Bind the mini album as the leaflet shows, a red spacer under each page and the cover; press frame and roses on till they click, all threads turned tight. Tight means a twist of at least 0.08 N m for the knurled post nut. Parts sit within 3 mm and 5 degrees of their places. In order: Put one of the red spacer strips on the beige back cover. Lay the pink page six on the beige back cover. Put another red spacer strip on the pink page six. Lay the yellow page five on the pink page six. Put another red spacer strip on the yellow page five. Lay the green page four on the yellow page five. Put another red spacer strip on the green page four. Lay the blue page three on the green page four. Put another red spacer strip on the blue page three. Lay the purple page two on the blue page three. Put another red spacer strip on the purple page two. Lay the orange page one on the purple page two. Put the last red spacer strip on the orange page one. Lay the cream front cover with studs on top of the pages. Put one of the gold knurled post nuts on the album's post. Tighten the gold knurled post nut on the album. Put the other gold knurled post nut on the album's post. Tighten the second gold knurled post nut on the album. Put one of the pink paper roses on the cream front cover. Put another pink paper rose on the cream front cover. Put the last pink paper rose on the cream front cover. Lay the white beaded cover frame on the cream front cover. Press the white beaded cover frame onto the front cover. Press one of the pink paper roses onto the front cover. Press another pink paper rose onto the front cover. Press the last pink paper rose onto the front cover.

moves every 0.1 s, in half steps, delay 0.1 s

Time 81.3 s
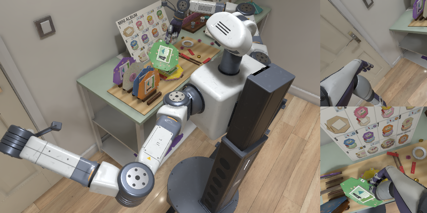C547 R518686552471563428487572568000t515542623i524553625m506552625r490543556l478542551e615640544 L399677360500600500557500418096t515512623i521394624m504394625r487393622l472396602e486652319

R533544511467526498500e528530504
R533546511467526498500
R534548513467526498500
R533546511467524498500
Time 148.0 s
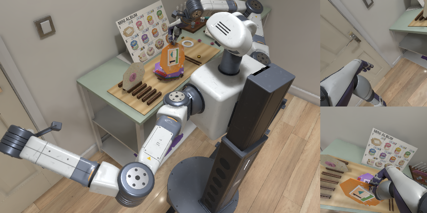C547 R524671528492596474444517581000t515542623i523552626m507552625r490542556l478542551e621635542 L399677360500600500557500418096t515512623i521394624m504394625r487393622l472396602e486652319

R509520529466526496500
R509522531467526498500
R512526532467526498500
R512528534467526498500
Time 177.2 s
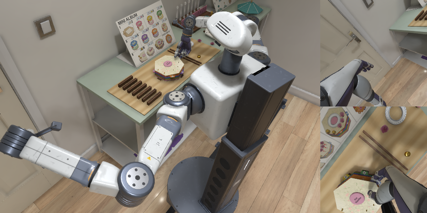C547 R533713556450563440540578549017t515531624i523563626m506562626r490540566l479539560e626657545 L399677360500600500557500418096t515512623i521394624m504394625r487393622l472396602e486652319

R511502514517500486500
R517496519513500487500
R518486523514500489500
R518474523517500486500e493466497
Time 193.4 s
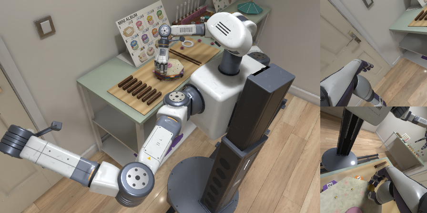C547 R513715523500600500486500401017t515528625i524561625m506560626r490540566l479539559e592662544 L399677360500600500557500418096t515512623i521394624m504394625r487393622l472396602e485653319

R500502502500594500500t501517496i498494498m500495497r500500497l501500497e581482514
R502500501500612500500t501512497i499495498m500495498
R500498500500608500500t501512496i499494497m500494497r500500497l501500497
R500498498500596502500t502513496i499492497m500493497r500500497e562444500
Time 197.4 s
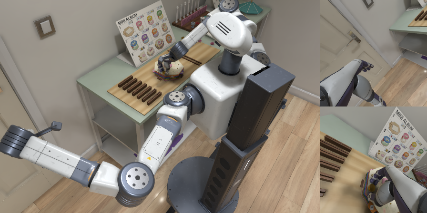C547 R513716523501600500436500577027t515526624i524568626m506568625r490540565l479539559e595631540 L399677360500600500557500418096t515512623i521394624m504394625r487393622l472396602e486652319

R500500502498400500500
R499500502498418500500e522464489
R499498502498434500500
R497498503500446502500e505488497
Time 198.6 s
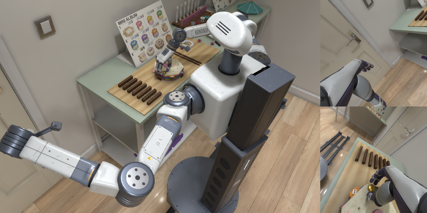C547 R513716523501600500421501439027t515526624i524568626m506568625r490540566l479539559e610656546 L399677360500600500557500418096t515512623i521394624m504394625r487393622l472396602e485652319

R498500499500392500500t500503501i500494500m500495500
R498500499500422500500
R500500498500452500500t500504500i500493499m500495500
R500500500502480500500t500505500i500493500m500495500
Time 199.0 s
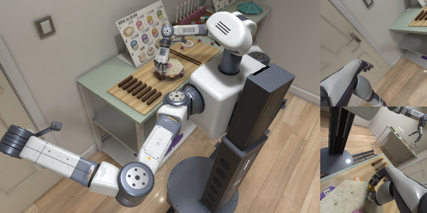C547 R512716523500600499477499403021t515528625i524563626m506564625r490540566l479539559e595663545 L399677360500600500558500418096t515512623i521394624m504394625r487393622l472396602e486652319

Rt500501500i500494500m500495500
Ri500500499m500495500
R500500500500512500500t500505499i499496499m500499500
R500500502500550500500t501512497i498493498m500497498r500500499l500500499e545488510
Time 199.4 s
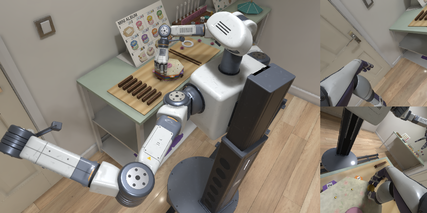C547 R512716523500600500486500401016t515528625i525560626m507559626r490540566l479539559e592663544 L399677360500600500557500418096t515512623i521394624m504394625r487393622l472396602e486652319

R500500502500590500500t501516495i498490497m499495497r500500497l500500497
R502500501500612500500l501500497
R500500500500612502500t503515496i498490497m499494497r500500497e586468507
R500498500500600502500t504517495i498489496m500493496r500500497l501501498e560442500
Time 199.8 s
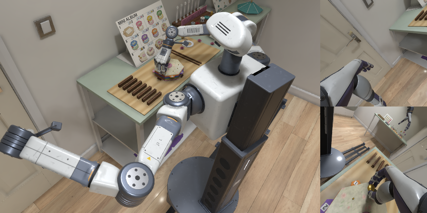C547 R513716523501600500441501419013t513531624i524559626m506559625r490540563l479539557e604660546 L399677360500600500557500418096t515512623i521394624m504394625r487393622l472396602e485653319

R500498500500588502500t505518494l500500498
R500498500500580502500m500493497r500500497l500500498
R500498498500576500500l500500498e509442494
R501498498500572500500r500501497l500501498e494438491
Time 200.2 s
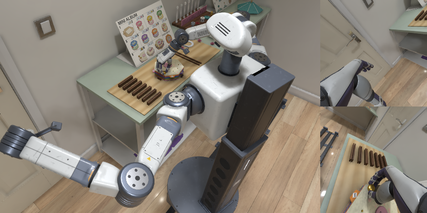C547 R512716523500600501405500469013t513531624i525559626m506559625r491540560l479540555e614650546 L399677360500600500558500418096t515512623i521394624m504394625r487393622l472396602e485653319

R500498498500572500500t505515496i497490497m500494498l500501498
R500500498500576500500t505517495m500493497l500501498
R500498498500582500500t505518495i497489496r499501499
R500498498500590500500l500501499e451508499
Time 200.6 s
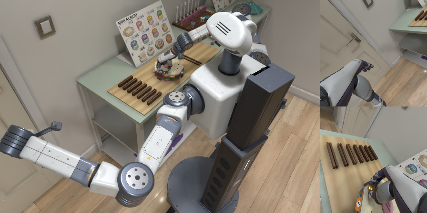C547 R513716523500600500401500516013t513531624i524559626m506559625r491541557l479541552e612642545 L399677360500600500557500418096t515512623i521394624m504394625r487393622l472396602e485652319

R498498499500602500500t506518494r499501499
R498498499500610500500e407496489
R498498499500616500500
R498498499501616498500r500502499
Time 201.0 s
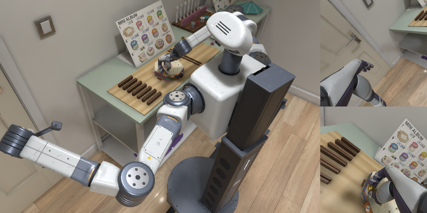C547 R513716523499600499432500573013t513531624i524559626m506559625r490542556l478542551e600643544 L399677361500600500557500418096t515512623i521394624m504394625r487393622l472396602e486652319

R496498499501616498500e391514472
R498498499500616498500e397506464
R498498499500616498500e407496460
R497498497499618496500e417496460
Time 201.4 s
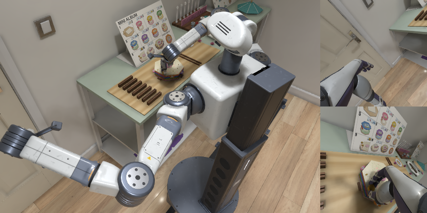C547 R513716524499600500511500599013t514531624i524559626m506559625r490543556l478542551e577644537 L399677360500600500557500418096t515512623i521394624m504394625r487393622l472396602e485653319

R497498497499616496500e426478456
R498498499500602498500t504510497i499494498m500496498e439474459
R498498499500572498500t500501500i500499500m500499500e459468466
R498498499498542499500t500498500i500502500m500502500
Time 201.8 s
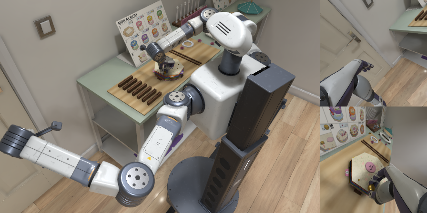C547 R513716523500600501573500568014t514531624i524559626m507559625r490543555l478542551e566640530 L399677360500600500557500418096t515512623i521394624m504394625r487393622l472396602e485652319

Rt500496500i500504500m500503500e489490490
R500500498498506499500t501493500i500509499m500507499r500499502l500499501
Rt501495500i499508499m500507499r500498504l501498503
Rt501499500i499504500r500497505l501497504
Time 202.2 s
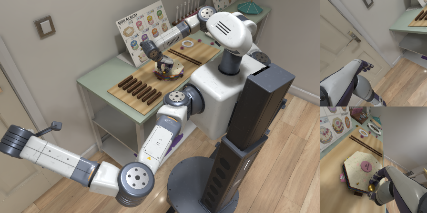C547 R512716523500600500581500559023t513526624i524564626m507564625r490543556l478542551e564638529 L399677360500600500557500418096t515512623i521394624m504394625r487393622l472396602e486652319

Rm500501500r500499506l501499505
Rt501502500i500499500
R500500500500482500500t501501500r500501503l500499502
R500500500500442500500r500500502l500500502
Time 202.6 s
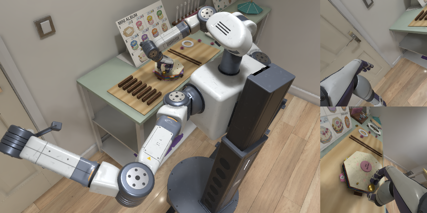C547 R512716523500600500581500559028t514526624i524568626m507568625r490541563l479540557e565638529 L399677360500600500557500418096t515512623i521394624m504394625r487393622l472396602e486652319

R500500500500406500500r500500502l500500502e536466512
R502500500500388500500
R502500500500384500500r500499501
R502500500500386500500r500499501e572472526
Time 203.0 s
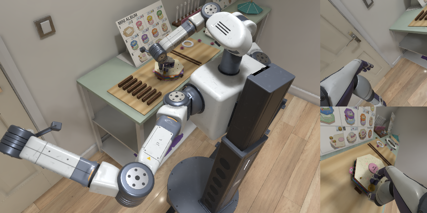C547 R512716523500600500540500591027t515526624i524568625m507568625r490541565l478539559e570633531 L399677360500600500557500418096t515512623i521394624m504394625r487393622l472396602e485652319

R500498500500388500500
R500498500500388500500e591484530
R500500500498386500500
R500500500498388500500e600500526
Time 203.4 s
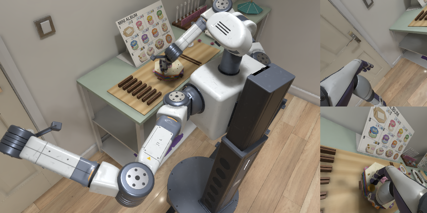C547 R512716523501600500465500594027t515526624i524568625m507568625r490540566l478539559e585629537 L399677360500600500557500418096t515512623i521394624m504394625r487393622l472396602e486652319

R500500500498390500500e595500519
R500500500500394502500e574492507
R500500502499402502500
R500500502498422500500e517462486
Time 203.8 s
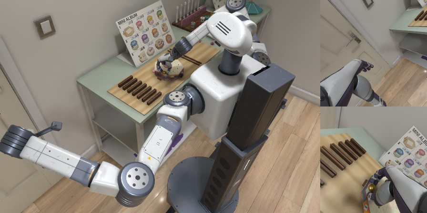C547 R513716523501600500411501545027t515526624i524568625m507568625r490540566l478539559e602629540 L399677360500600500557500418096t515512623i521394624m504394625r487393622l472396602e486652319

R499500504498442500500
R497498503500452500500e496482493
R497498503500452502500e518530514
R499500502500448502500e534580533
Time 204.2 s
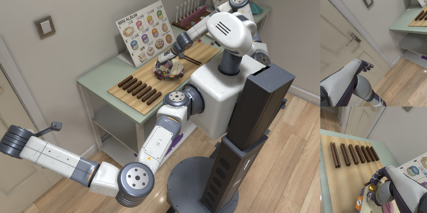C547 R513716523501600500400501501027t515526624i524568625m507568625r490540566l478539559e605623538 L399677360500600500558500418096t515512623i521394624m504394625r487393622l472396602e486652319

R500502502500442500500e540616540
R502500501498436500500e531628534
R500500500500428500500e512626524
R500500502500414500500e485618514
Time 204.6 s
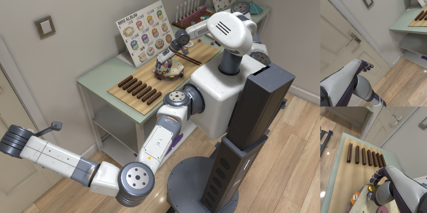C547 R512716523500600500407500464027t515526624i524568625m507568625r490540566l478539559e611642545 L399677361500600500557500418096t515512623i521394624m504394625r487393622l472396602e486652319

R500502500500398500500
R500502500500388500500
R498500499500390502500t500505500i500495500m500496500
R498498500500416500500e427508488
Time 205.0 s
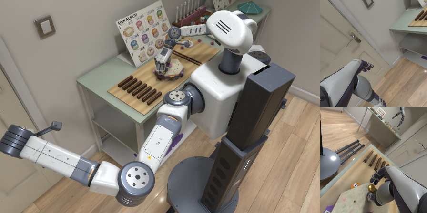C547 R513716523500600500446500416027t515526624i524568625m507568625r490540566l478539559e603660546 L399677361500600500557500418096t515512623i521394624m504394625r487393622l472396602e486652319

R498498500500448500500t500505500i500495500m500496500
R500498502502474500500t500499500i500495500m500496500
R500498500i500495500m500496500
Ri500497500m500496501
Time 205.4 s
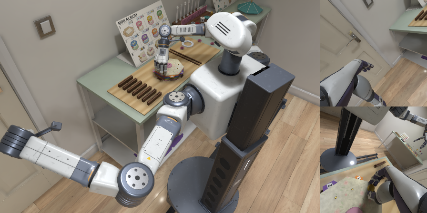C547 R512716523500600499485499401019t515529625i524562626m507563625r490540566l478539559e593661544 L399677360500600500557500418096t515512623i521394624m504394625r487393622l472396602e485653319

R500502500500508500500i500500499m500495501
R500502502500544500500t500504499i499497499m500499499
R500502502500584500500t501510498i499494499m499498498r500500498l500500499e575488513
R502500501500610500500t501515496i499491498m499495497r500500497l501500497
